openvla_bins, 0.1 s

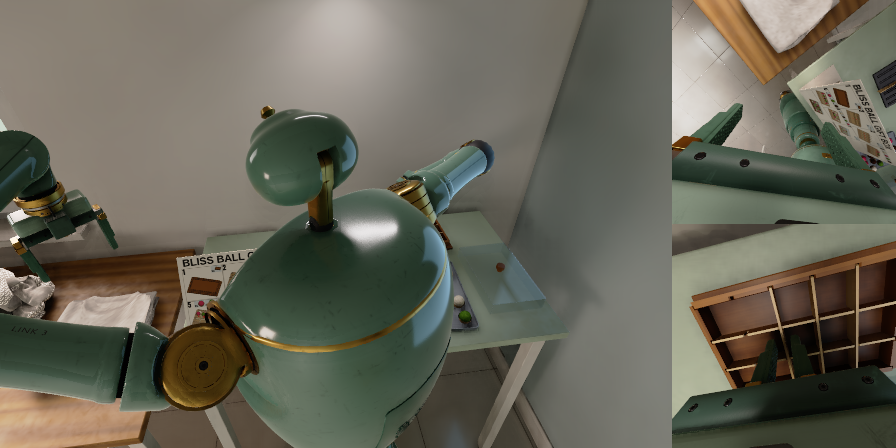R 248 26 1349, 2 75 66, 99 -12 10, 20. L -487 64 699, 3 79 61, 69 -46 56, 110. Base. Camera 891, -3 -79 -61

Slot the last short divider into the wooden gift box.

120 123 121 125 128 128 47 128 128 128 128 128 128 255 128 128 128
